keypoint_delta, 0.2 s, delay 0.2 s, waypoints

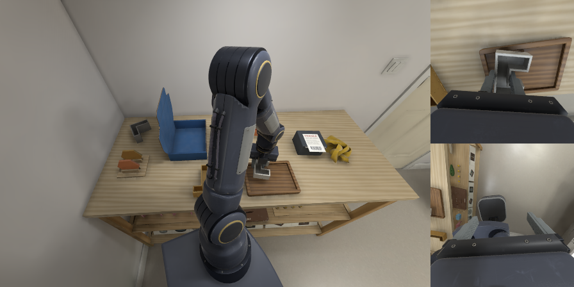R 470 306 -110, 0 100 0, 36 0 -93, 110. L 188 630 403, 0 100 0, 99 0 -16, 32. Base. Head 69 50. Camera 1569, 0 77 64, 100 0 0

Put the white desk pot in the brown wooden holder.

R500500500499500500499500500 L511512455489500510510500490 B500500499
